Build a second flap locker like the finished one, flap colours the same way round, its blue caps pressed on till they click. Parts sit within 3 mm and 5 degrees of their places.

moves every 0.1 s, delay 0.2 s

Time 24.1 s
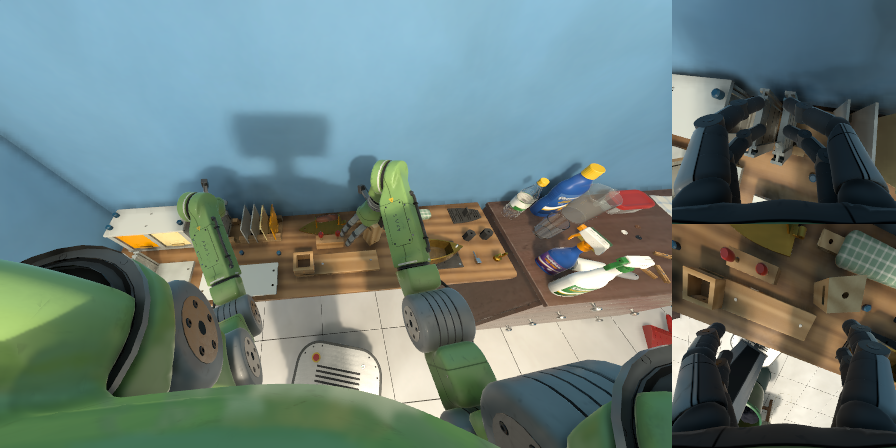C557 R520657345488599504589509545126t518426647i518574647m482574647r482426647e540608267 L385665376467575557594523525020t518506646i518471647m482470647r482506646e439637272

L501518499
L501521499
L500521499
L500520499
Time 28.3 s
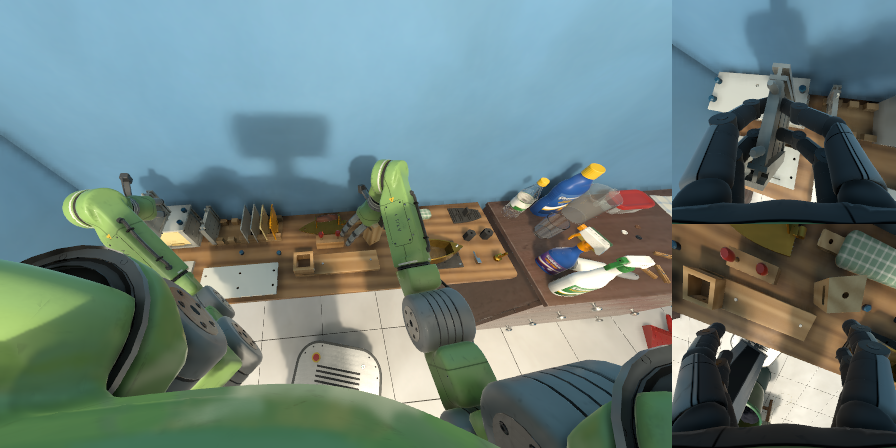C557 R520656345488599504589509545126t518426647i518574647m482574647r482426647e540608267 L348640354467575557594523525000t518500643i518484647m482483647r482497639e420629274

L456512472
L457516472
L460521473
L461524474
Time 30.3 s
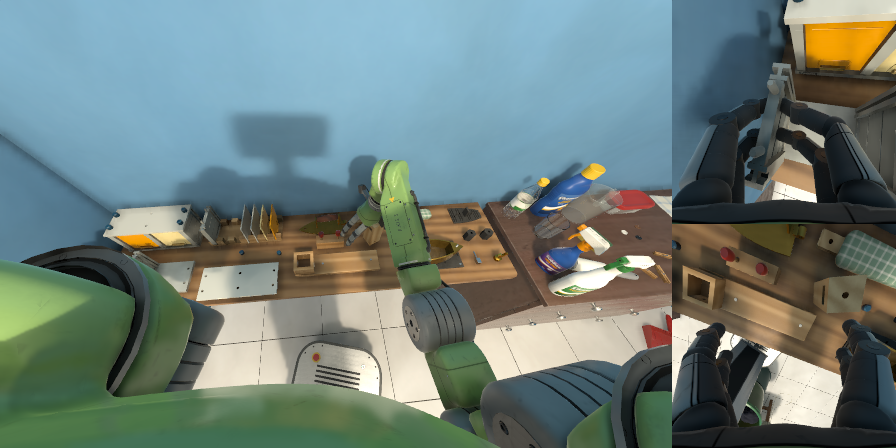C557 R521656345488599504589509545126t518426647i518574647m482574647r482426647e541608268 L295678323467575557594523525000t518500643i518484647m482483647r482497639e389618268

L501506498501499497500
L501505498
L501505499500500500500
L501504499
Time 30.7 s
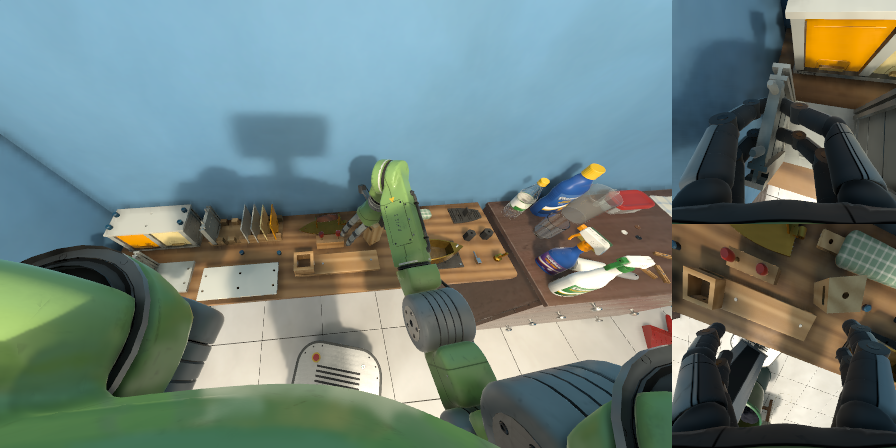C557 R521656345488599504589509545126t518426647i518574647m482574647r482426647e541608268 L295681323470575559595517526000t518500643i518484647m482483647r482497639e387616267

L502503499
hold
hold
Lt500498499i500501500m500503500r500501500
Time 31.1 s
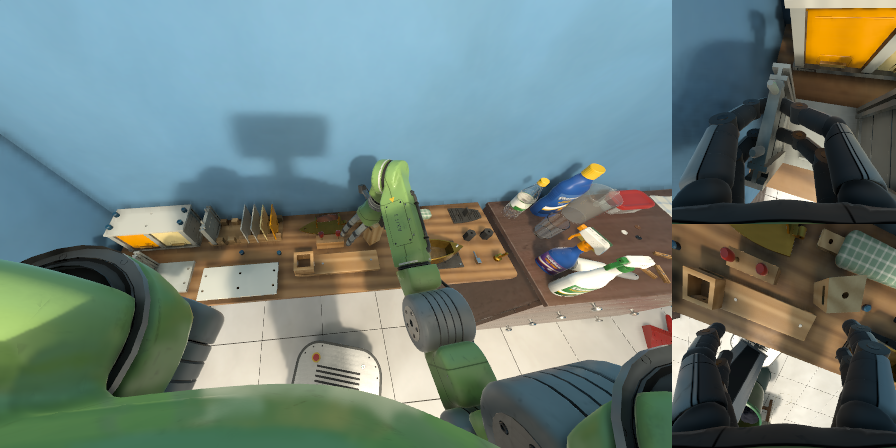C557 R521656345488599504589509545126t518426647i518574647m482574647r482426647e541608268 L295684323470575559595517526000t518500643i518484647m482483647r482497639e386615268

Lt500499500m500501500r500501500
Lt500501500i500499500m500499500
L501500499t500502500
Lt500502500i500499499m500498499r500501500
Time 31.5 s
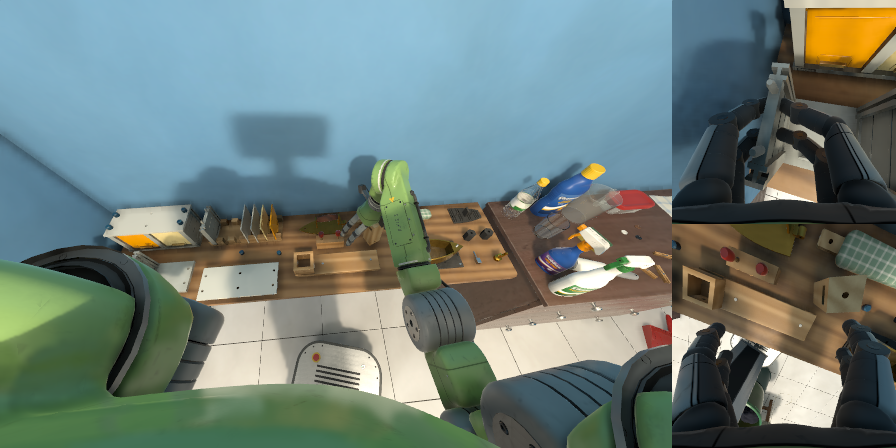C557 R521656345488599504589509545126t518426647i518574647m482574647r482426647e541608268 L295684323470575559595517526001t518500643i518483648m482482647r482498639e385615268

Lt500503500i500498499m500498499r500502500
Lt500508501i500495500m500495500r500509502
Lt500518502i500490500m500490500r500518505
Lt500522503i500487500m500487500r500524506
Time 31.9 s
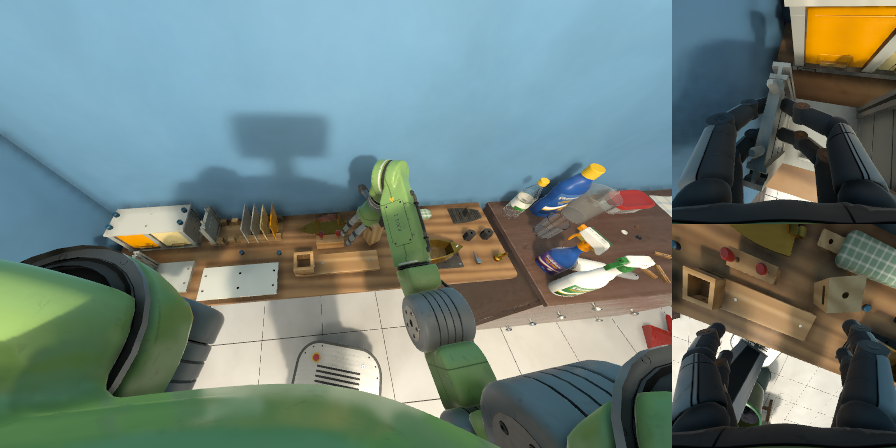C557 R521656345488599504589509545126t518426647i518574647m482574647r482426647e541608268 L295684323470575559595517526008t518504643i518481647m482479646r482501640e385615268

Lt500517502i500491500m500491500r500520505
Lt500509501i500497500m500497500r500513503
Li500502500m500502500
Lm500503500
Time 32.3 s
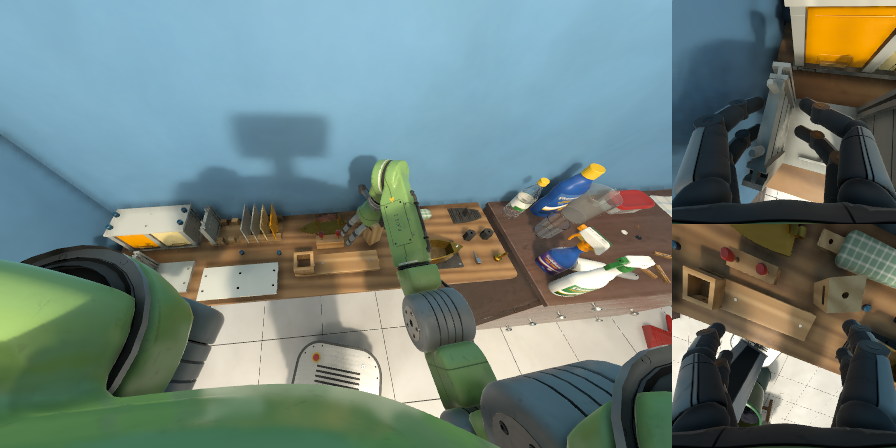C557 R521656345488599504589509545126t518426647i518574647m482574647r482426647e541608268 L295684323470575559595517526041t518526646i518470647m482468647r482525646e385615268

Lt500501500m500503500r500502500
L502497498
L502489498
L501479499
L501466499
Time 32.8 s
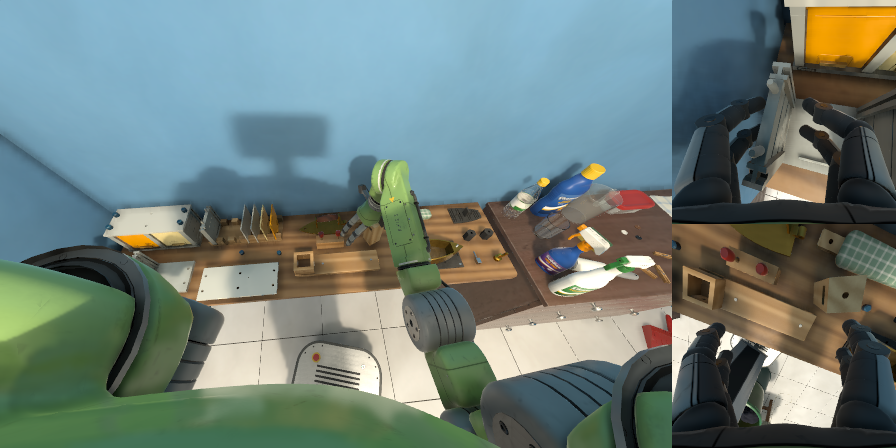C557 R521656345488599504589509545126t518426647i518574647m482574647r482426647e541608268 L295683323470576559595517526040t518528646i518472647m482471647r482528647e386616267

L503458500
L510456505501501499500
L518460511501502499500e511506503
L530471519502503498500e518512505
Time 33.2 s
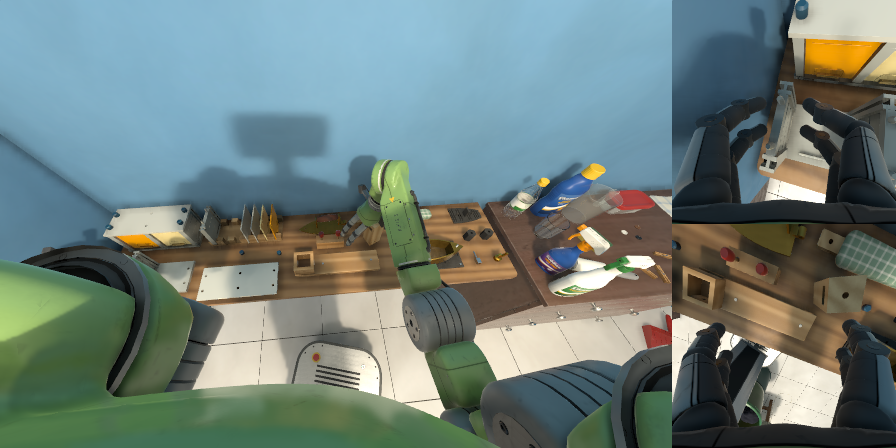C557 R521656345488599504589509545126t518426647i518574647m482574647r482426647e541608268 L296669323470575559595517526040t518528646i518472647m482472647r482528647e390617267

L539482526502503497500e522514507
L544488529502504497500e525514508
L545490530502504497500e523513507
L545493529503504497500
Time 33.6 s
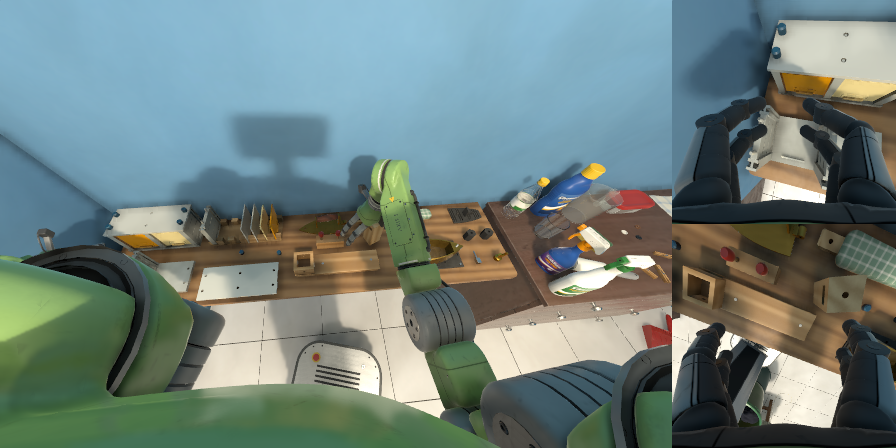C557 R521657345488599504589509545126t518426647i518574647m482574647r482426647e541608268 L309658332474575561596514523040t518528646i518472647m482472647r482528647e399623270

L545494529503504497500
L545497530502504497500
L545500530502504497500
L545503529503504497500
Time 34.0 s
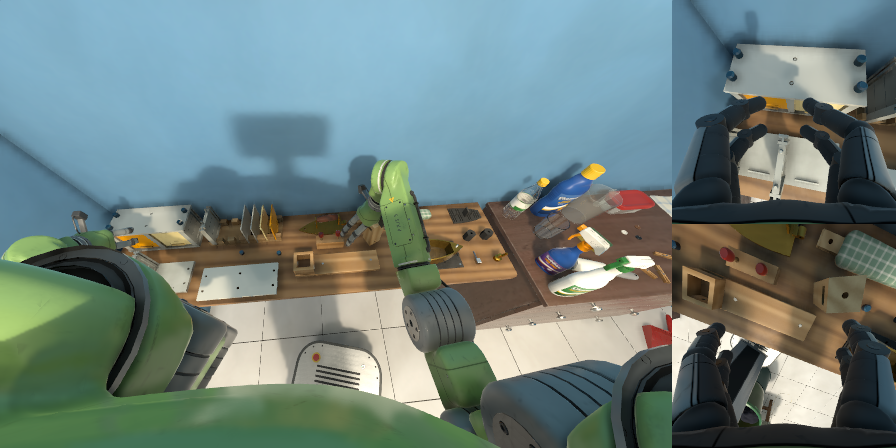C557 R520657345488599504589509545126t518426647i518574647m482574647r482426647e540608267 L329655345480574565598510519040t518528646i518472647m482472647r482528647e410628272

L545505529503504497500
L543508528502504497500
L543511528502504497500
L543511528502504497500
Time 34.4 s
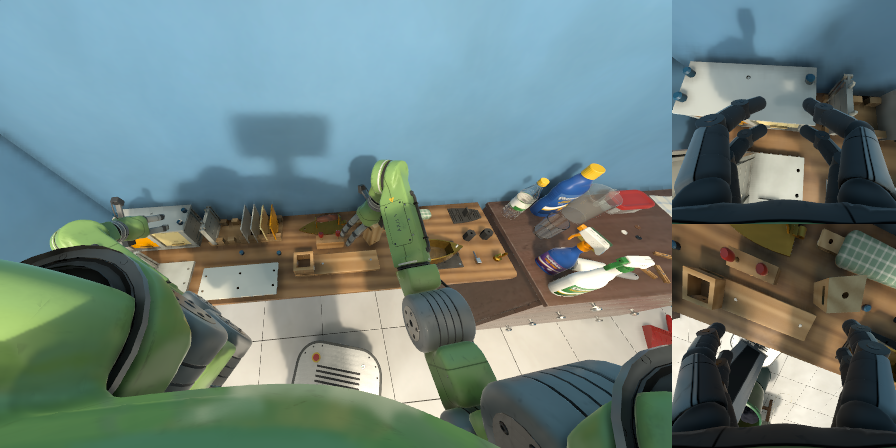C557 R520657345488599504589509545126t518426647i518574647m482574647r482426647e540608267 L348657358487573567599505514040t518528646i518472647m482472647r482528647e419632273

L542511527502503498500
L535509522502503498500
L525507515502502498500
L513503507
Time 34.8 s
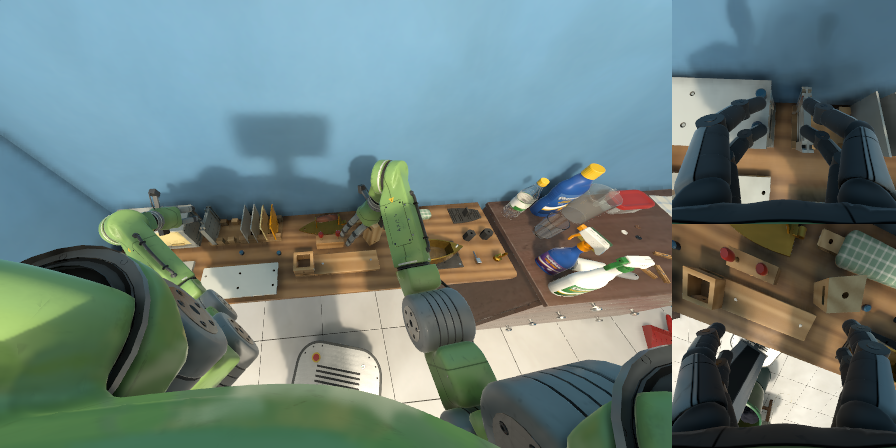C557 R520657345488599504589509545126t518426647i518574647m482574647r482426647e540608267 L364662369492572569600502509040t518528646i518472647m482472647r482528647e425634274

L505500501
hold
hold
Lt500498500i500503500m500503500r500497500
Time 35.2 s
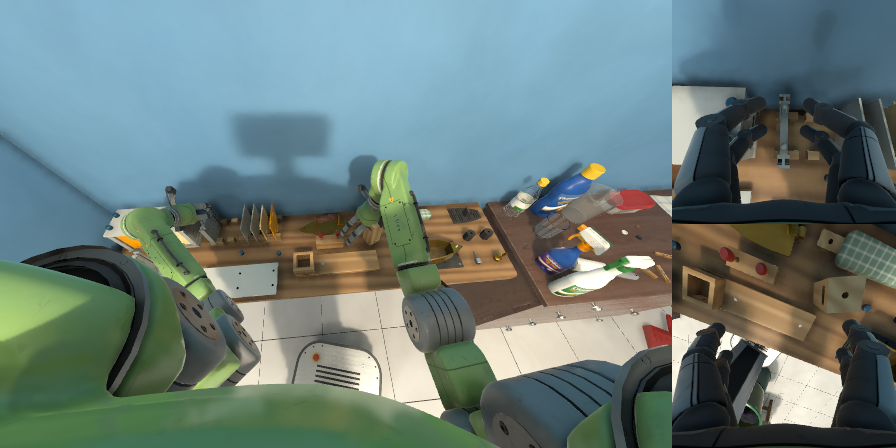C557 R520657345488599504589509545126t518426647i518574647m482574647r482426647e540608267 L371664373494571571600500508040t518528646i518472647m482472647r482528647e427635274

Lt500492500i500509500m500509500r500492500
Lt500499500i500503499m500503499r500498499
Lt500493498i500512497m500511497r500489497
Lt500497500i500504500m500504500r500496500
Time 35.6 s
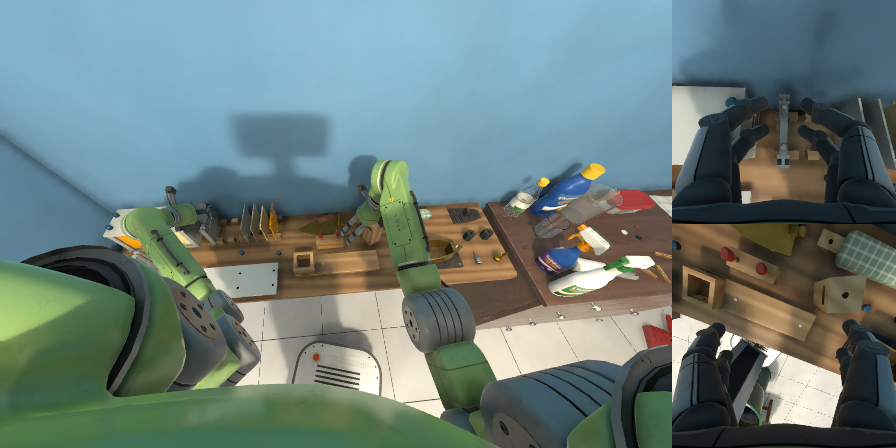C557 R520657345488599504589509545126t518426647i518574647m482574647r482426647e540608267 L371664373495571571600500508030t518523646i518477647m482477647r482523646e427635274

Li500503501
Lt500498501i500500501m500501501r500499501
Lt500499500i500503500m500503500r500498500
Lt500491497i500514495m500513495r500487495
Lt500499500i500502500m500501500r500499500
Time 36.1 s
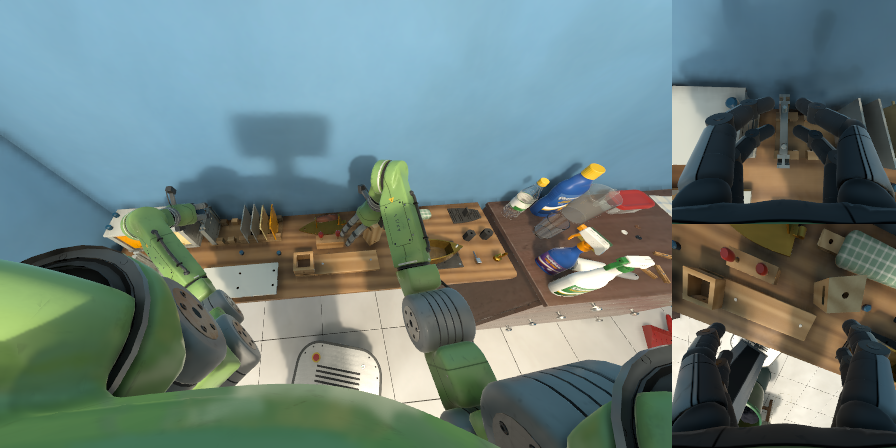C557 R520657345488599504589509545126t518426647i518574647m482574647r482426647e540608267 L371664373495571571600500508021t518519646i518482646m482482646r482519646e427635274

Lt500494498i500508497m500508497r500492497
Lt500503502i500493503m500494503r500505503
Li500494502m500495502
L500503499
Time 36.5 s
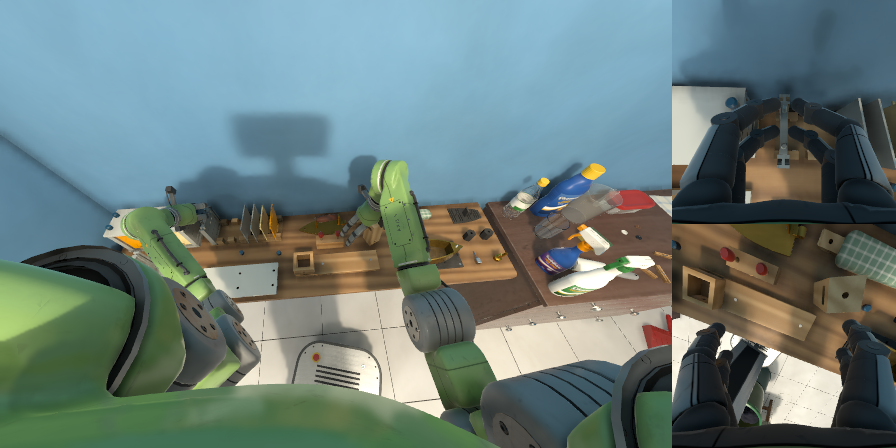C557 R520657345488599504589509545126t518426647i518574647m482574647r482426647e540608267 L371664373495571571600500508008t518514645i518490644m482489644r482512644e427635274

L500509499
L501515499
L501518499r500501500
L501520498
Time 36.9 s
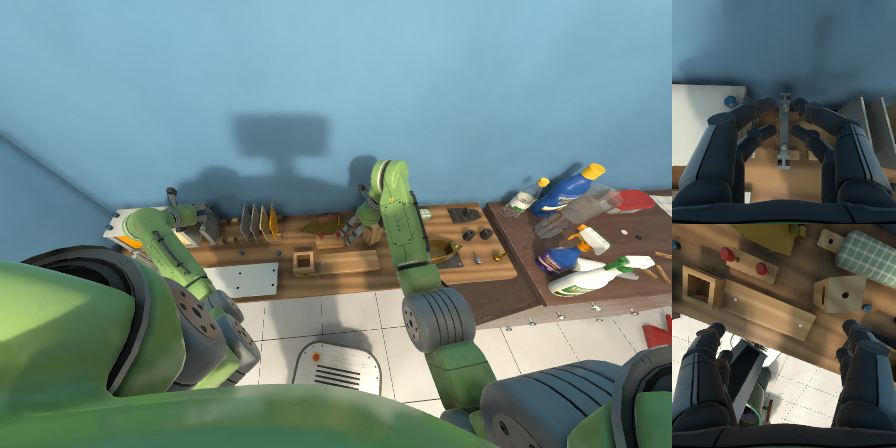C557 R520657345488599504589509545126t518426647i518574647m482574647r482426647e540608267 L371667373495571571600500508018t518517647i518483647m482483646r482517647e427635274

L501520499
L501520499
L501519499
L501516498
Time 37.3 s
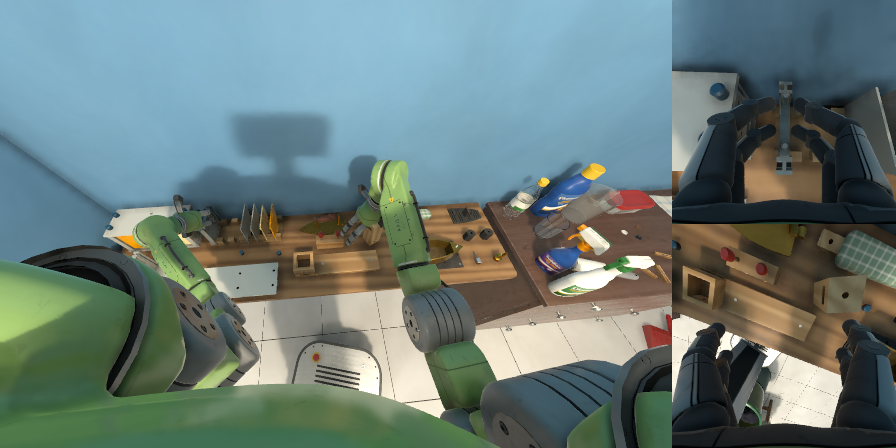C557 R520657345488599504589509545126t518426647i518574647m482574647r482426647e540608267 L371675373495571571600500508018t518517647i518483647m482483646r482517647e428637273

L501511498
L501505499
hold
L501499499
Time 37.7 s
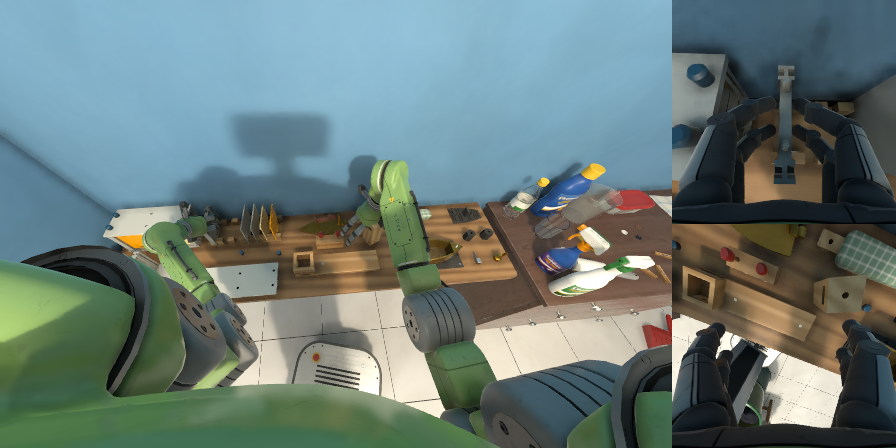C557 R520657345488599504589509545126t518426647i518574647m482574647r482426647e540608267 L371682373495571571600500508018t518517647i518483647m482483646r482517647e428637273

hold
Lt500497500i500503500m500502500r500497500
Lt500495500i500505500m500505500r500495500
Lt500495500i500505500r500495500
Lt500495500i500505500m500505500r500495500
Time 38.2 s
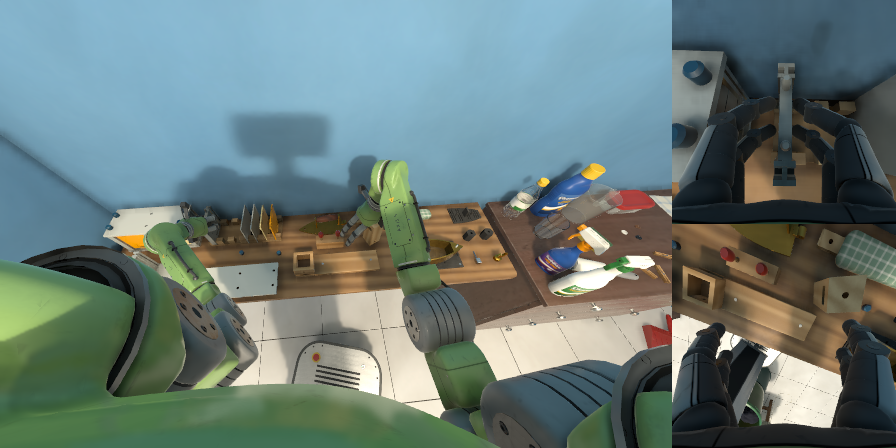C557 R520657345488599504589509545126t518426647i518574647m482574647r482426647e540608267 L371683373495571571600500508016t518516647i518484647m482484646r482516647e428638273

Lt500495500i500505500m500505500r500495500
Lt500495500i500505500m500505500r500495500
Lt500495500i500506500m500505500r500495500
Lt500500499i500501500m500505500r500494500
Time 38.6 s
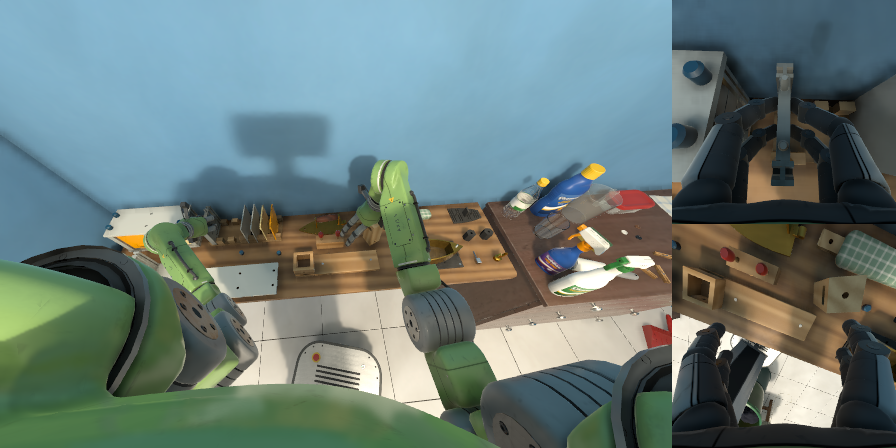C557 R520657345488599504589509545126t518426647i518574647m482574647r482426647e540608267 L371683373495571571600500508003t518509647i518490647m482490647r482510647e428638273

Lt500493497i500511495m500509496r500491496
Lt500486493i500520489m500518490r500482490
Lt500483492i500523487m500522487r500478487
Lt500488494i500519490m500518490r500482490
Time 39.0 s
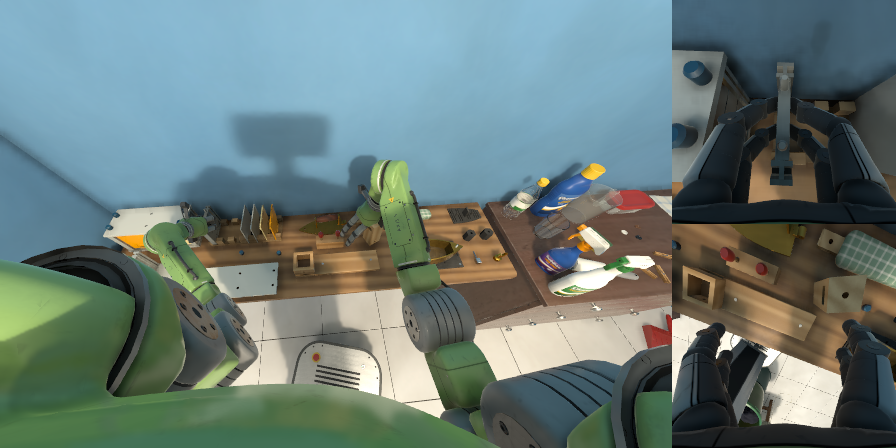C557 R520657345488599504589509545126t518426647i518574647m482574647r482426647e540608267 L371683373495571571600500508000t518508647i518492647m482492647r482508647e428638273

Lm500517491r500483491
hold
L501496499
L501489499
L501479499
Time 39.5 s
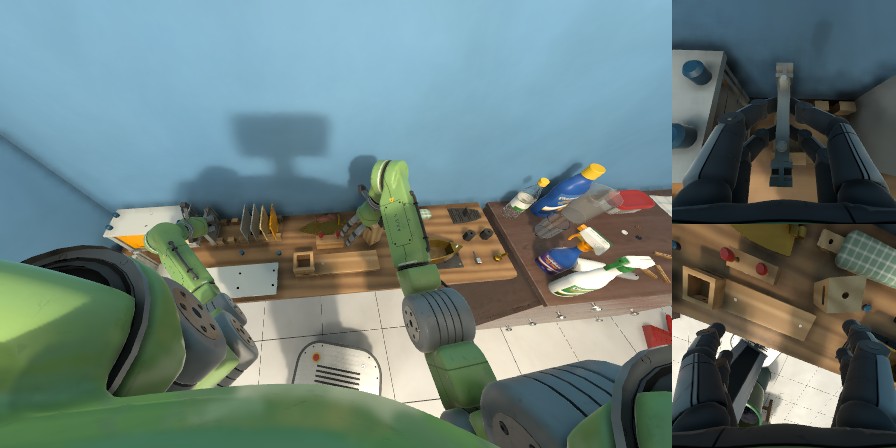C557 R520657345488599504589509545126t518426647i518574647m482574647r482426647e540608267 L371683373495571571600500508000t518507646i518492646m482493646r482507646e428638273

L501467498
L500458499
L500454499t500488494i500520490m500519490r500481490
L501453499t500486492i500522488m500521488r500479488e493493506
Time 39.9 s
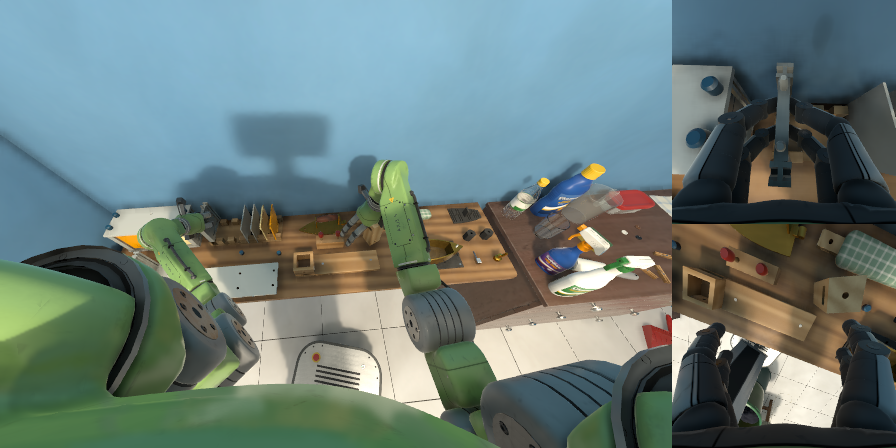C557 R520657345488599504589509545126t518426647i518574647m482574647r482426647e540608267 L371672373494571571600500508000t518507646i518492646m482493646r482507646e428636273

L501453498t500484492i500524487m500523487r500477487e492493507
L499454496i500525486m500524486r500476486e491491508
L496457486t500484492
L492464474
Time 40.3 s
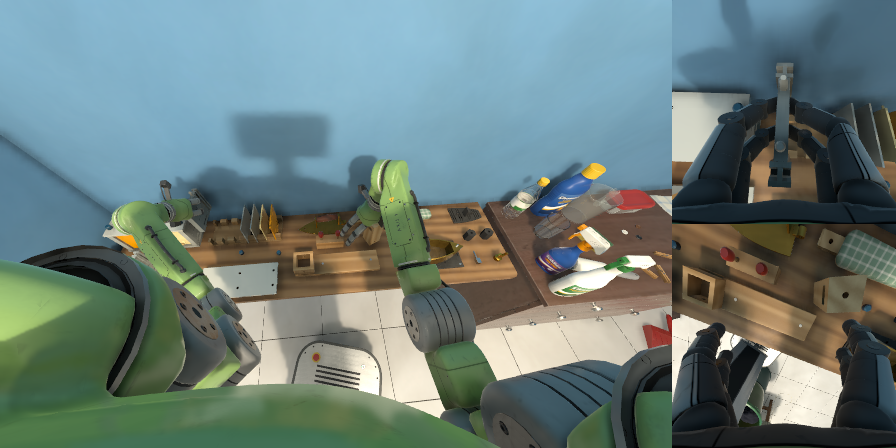C557 R520656345488599504589509545126t518426647i518574647m482574647r482426647e540607267 L371652373494571571600500508000t518506646i518492646m482493646r482507646e425632276

L488474461
L485487453
L484504451
L485519453
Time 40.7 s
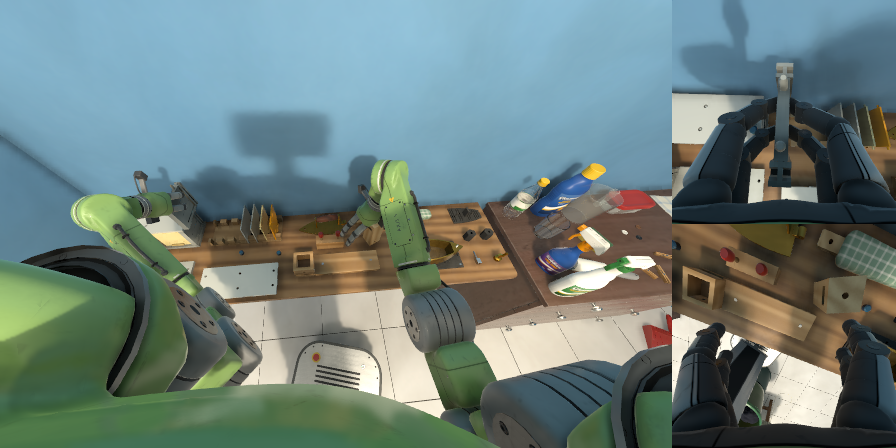C557 R520657345488599504589509545126t518426647i518574647m482574647r482426647e540608267 L367640361494570571600500508000t518506646i518492646m482493646r482507646e423631271

L487531459
L489537465
L490542468
L491543470
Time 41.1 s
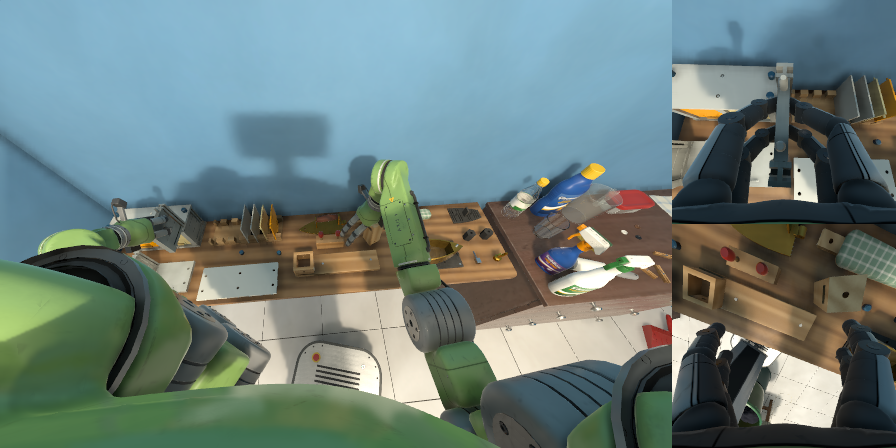C557 R520657345488599504589509545126t518426647i518574647m482574647r482426647e540608268 L360649342495570571600500508000t518506646i518492646m482493646r482507646e427634263

L491543471
L492541473
L495534480
L498524489
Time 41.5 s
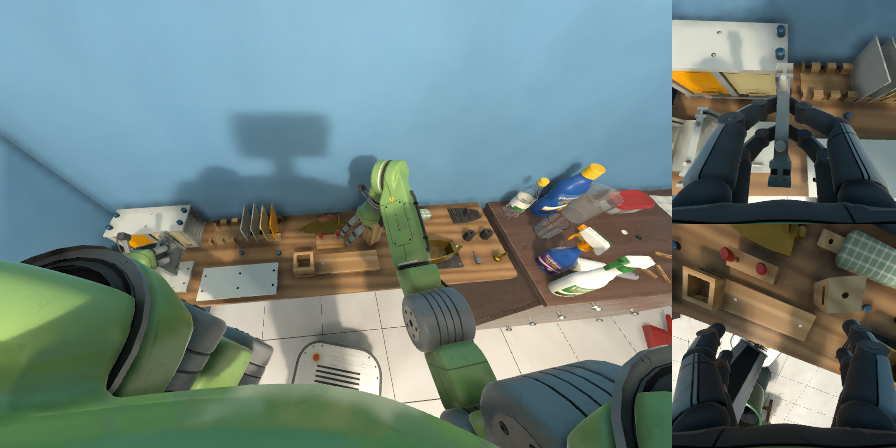C557 R520657345488599504589509545126t518426647i518574647m482574647r482426647e540608268 L355668330495570571600500507000t518506646i518492646m482493646r482507646e430638259

L500512495500500501500
L501503498
L501499499500500500500
hold
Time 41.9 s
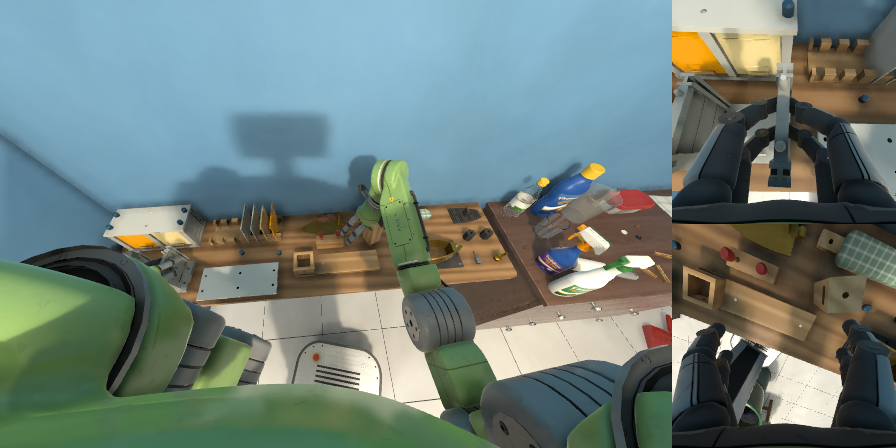C557 R520657345488599504589509545126t518426647i518574647m482574647r482426647e540608268 L354677326495570571600500507000t518506646i518492646m482493646r482507646e431639258

hold
L502501499500499501500
L503505500499498503500
L503507500
L502507499500499502500
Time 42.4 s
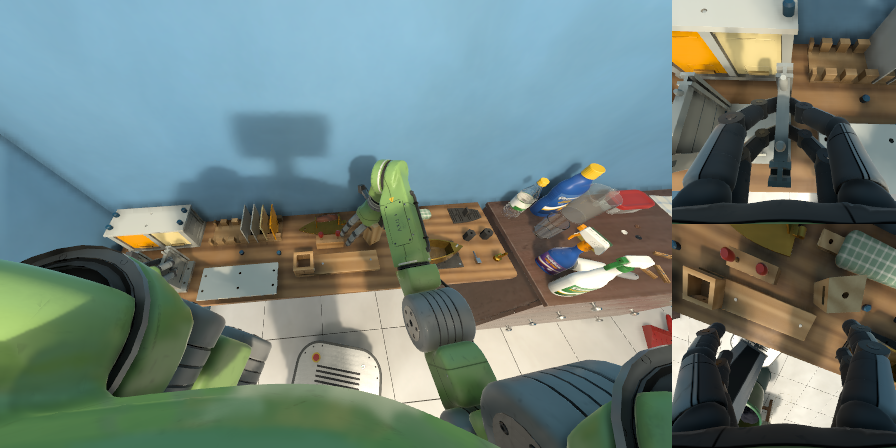C557 R520657345488599504589509545126t518426647i518574647m482574647r482426647e540608268 L355678326493570571600501508000t518506646i518492646m482493646r482507646e432640258

L501507499
L501506499
L501504499
L500503499
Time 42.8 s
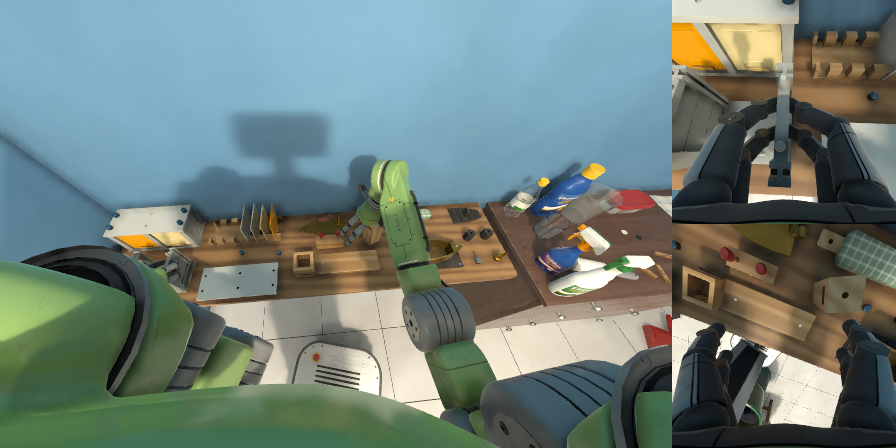C557 R520657345488599504589509545126t518426647i518574647m482574647r482426647e540608268 L355682326491571570599504510000t518506646i518492646m482493646r482507646e433640257

hold
L501499499
hold
hold
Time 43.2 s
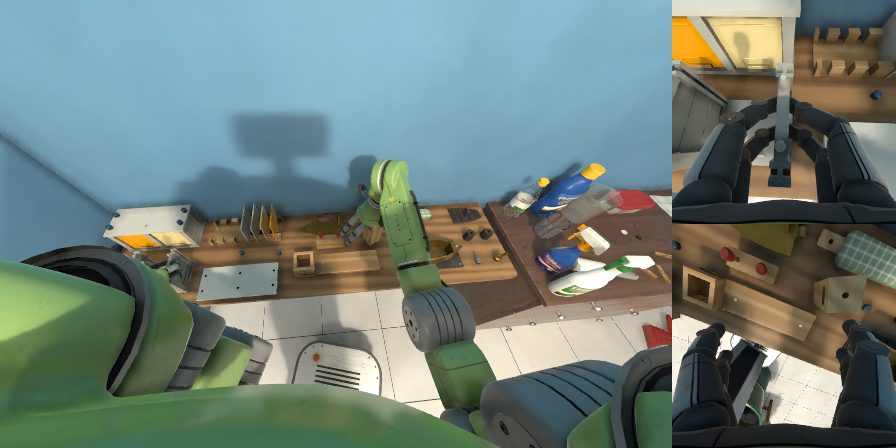C557 R520657345488599504589509545126t518426647i518574647m482574647r482426647e540608268 L355683327491571570599503510000t518506646i518492646m482493646r482507646e433641257

Lt500488494i500520490m500519490r500481490
Lt500496498i500507497m500507497r500493497
Lt500501500i500499500m500499500r500501500
L501500499t500501500i500499500m500499500r500501500
Lt500501500i500498500m500498500r500501500
Lt500502500i500498500m500498500r500502500
Lt500506500i500495500m500495500r500506500
Lt500507500i500494500m500493500r500507500
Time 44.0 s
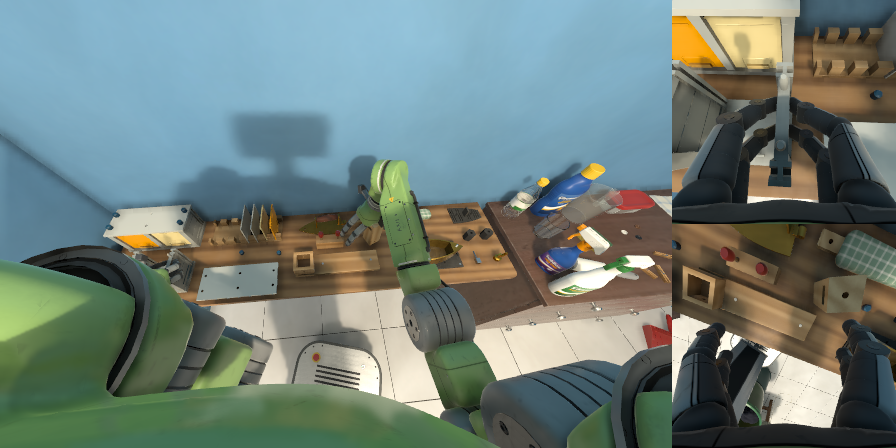C557 R520657345488599504589509545126t518426647i518574647m482574647r482426647e540608268 L355683327491571570599504510003t518509646i518490647m482490646r482509647e433641257

Lm500495500
hold
L501497499t500501500
L501490499
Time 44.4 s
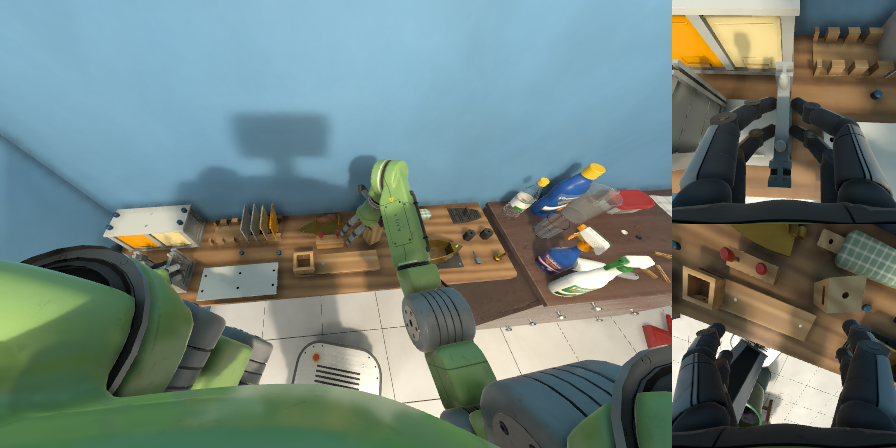C557 R520657345488599504589509545126t518426647i518574647m482574647r482426647e540608268 L355684327491571570599503510016t518516646i518484647m482484646r482516647e434641257

L501483499
L501479499
L501480499
L500487499
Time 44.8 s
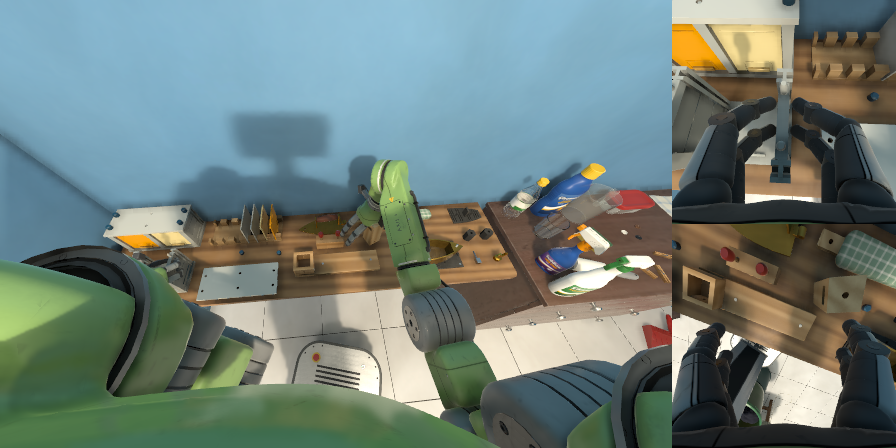C557 R520657345488599504589509545126t518426647i518574647m482574647r482426647e540608268 L355679327491571570599504510017t518516646i518483647m482484646r482516647e433640257

L500495499
hold
hold
Lt500507500i500509497m500508498r500506500
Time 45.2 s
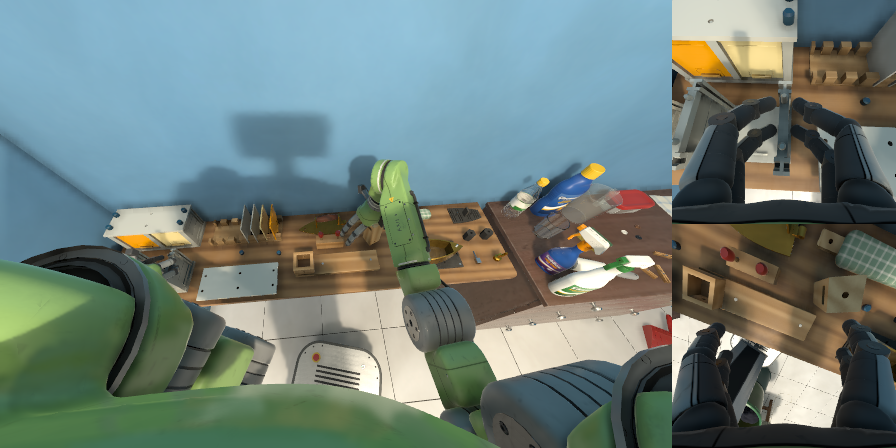C557 R520657345488599504589509545126t518426647i518574647m482574647r482426647e540608268 L355675327491571570599504510017t518516646i518483647m482484646r482516647e433639257

hold
Lt500505500i500508498m500508498r500506500
Li500507498m500507498r500503500
Li500506498m500507498
hold
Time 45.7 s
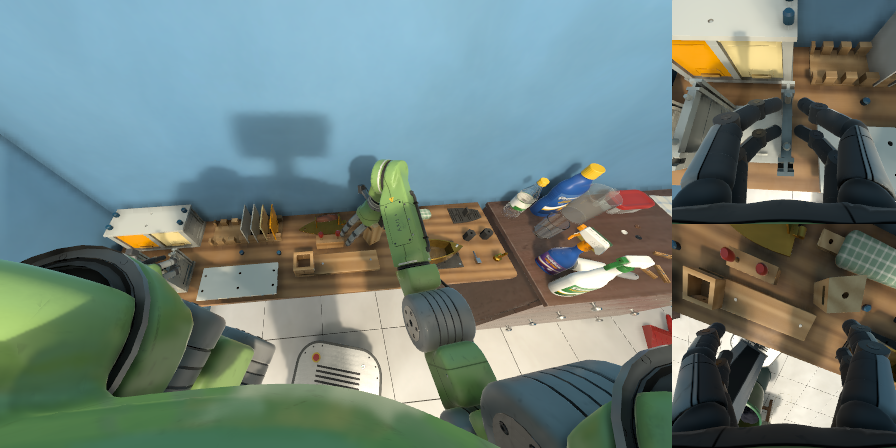C557 R520657345488599504589509545126t518426647i518574647m482574647r482426647e540608268 L355675327491571570599504510015t518523646i518492644m482491645r482522647e433639257

hold
Li500501500
Lm500502499
Lm500503499r500499500
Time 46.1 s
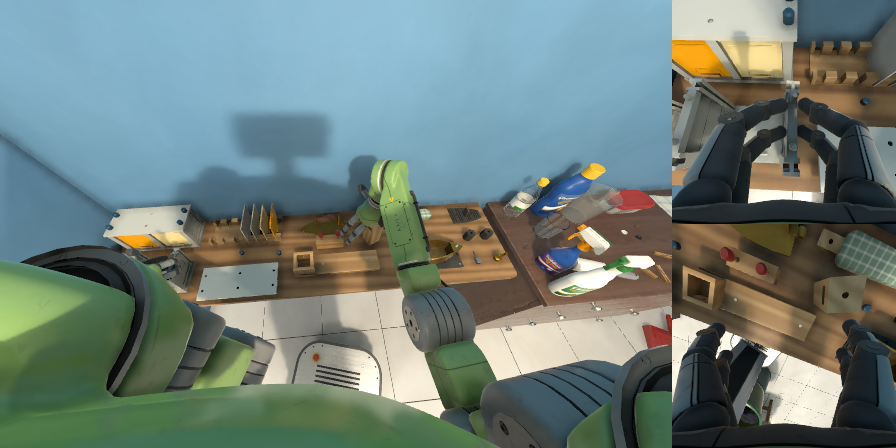C557 R520657345488599504589509545126t518426647i518574647m482574647r482426647e540608268 L355675327491571570599503510010t518523646i518497643m482497643r482523647e433639257

Lm500504499r500498500
hold
L501498499r500497499
L501490499r500496499
L501479499m500502498
L501466499m500501498r500495498e495497502
L502460503500500499500m500500498e492495504
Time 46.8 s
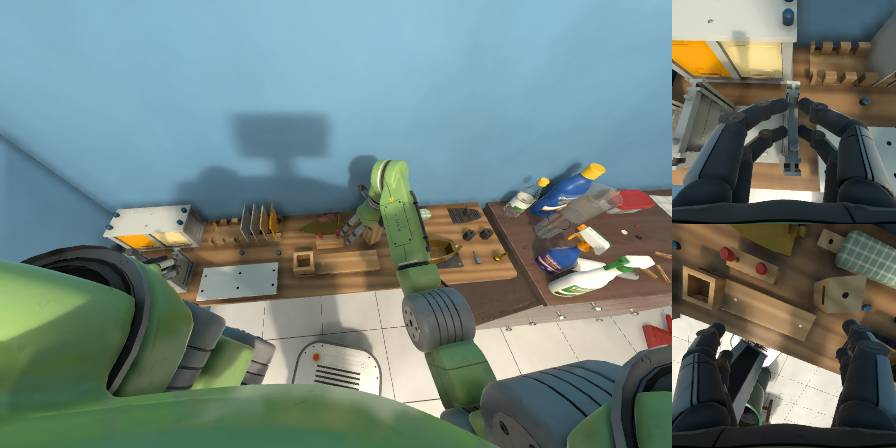C557 R520657345488599504589509545126t518426647i518574647m482574647r482426647e540608268 L355672327491571570599503510009t518523646i518497643m482498643r482523647e433639257

L508471518499502496500e488494509
L513488534498504494500e486493514
L519502543497504492500e487495517
L523507545496504492500
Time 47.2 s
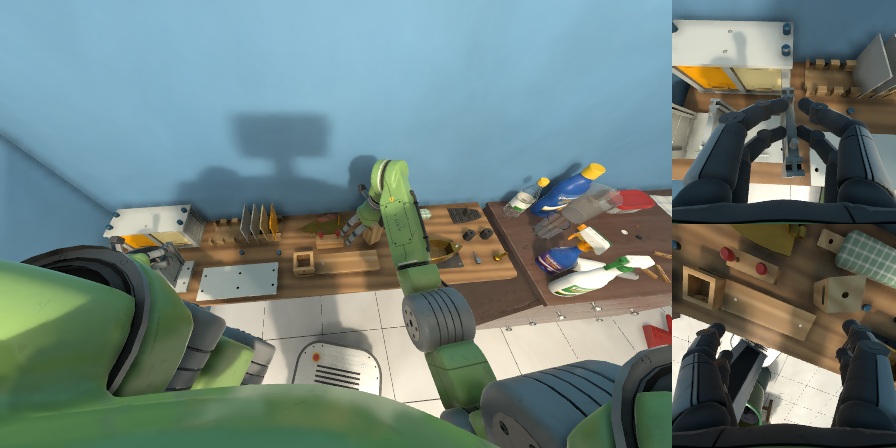C557 R520656345488599504589509545126t518426647i518574647m482574647r482426647e540608268 L357660332494572570600500508009t518523646i518497643m482496642r482522646e428636261

L527509544496504493500
L530508541496504493500
L533507538496505493500
L535506537496505494500
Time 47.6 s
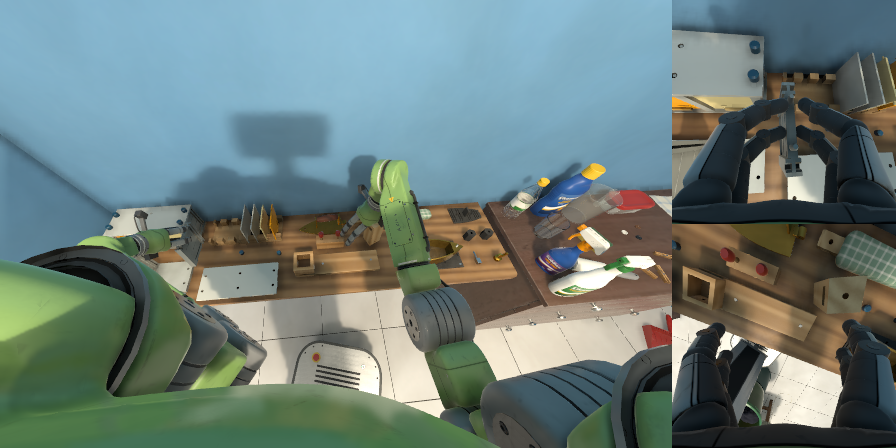C557 R520657345488599504589509545126t518426647i518574647m482574647r482426647e540608267 L366663349505576565600491503009t518523646i518497643m482496642r482521646e426635267

L538506535496504495500
L541507532495504495500
L543506529495504496500
L543506526495504496500
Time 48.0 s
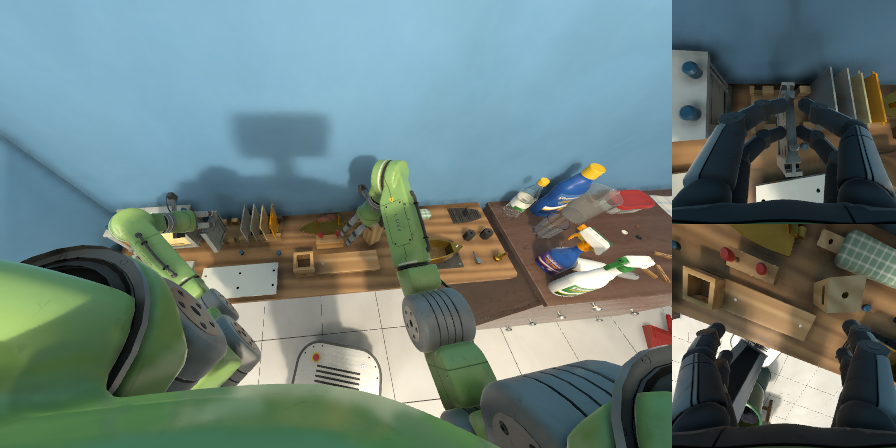C557 R520656345488599504589509545126t518426647i518574647m482574647r482426647e540608267 L384667368518579558598480497009t518523646i518497643m482496642r482521646e426632277

L536503520496504497500
L526502513497503498500
L514500505
L505499500
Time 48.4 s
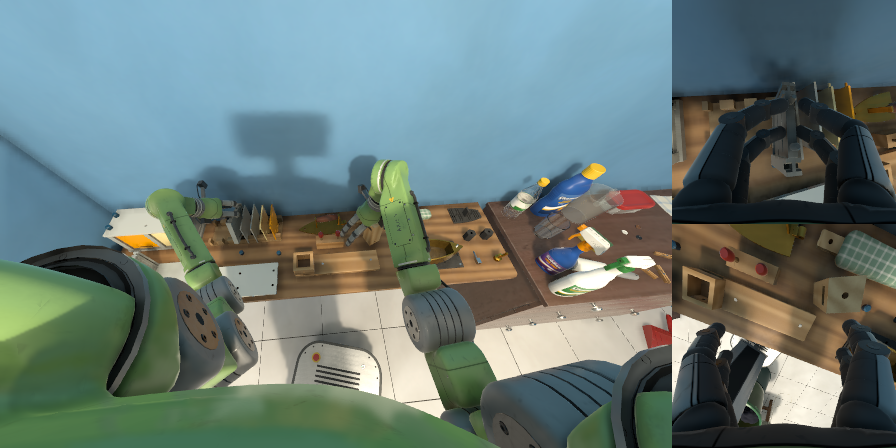C557 R520657345488599504589509545126t518426647i518574647m482574647r482426647e540608267 L401670377525583551597476493009t518523646i518497643m482496642r482521646e428631283

Lm500505500r500503501
Lm500505500r500504502
L501499499500501500500m500505500
L501499499500504501500m500505499
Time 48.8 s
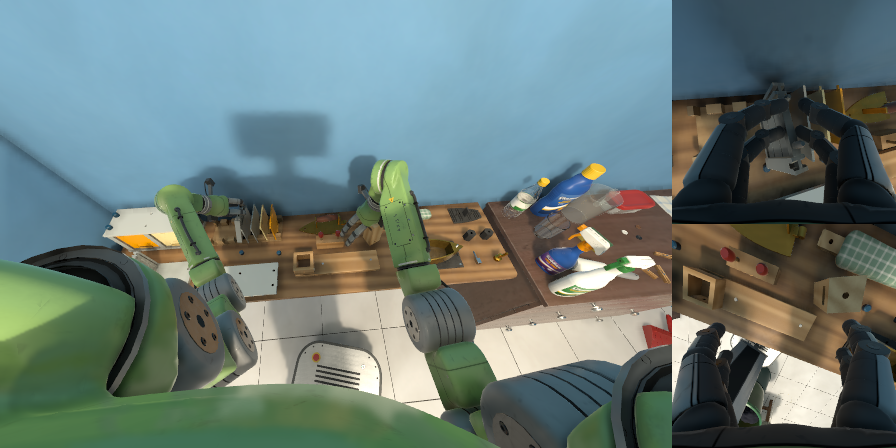C557 R520656345488599504589509545126t518426647i518574647m482574647r482426647e540608267 L403670379525583550597475493009t518523646i518497643m482495643r482522646e429631283

L502499499500508502500m500505499r500499500
L503500499501512504500m500505498r500498499
L503500498502516505500m500505497r500496498
L503499498502518506500m500503497r500494498
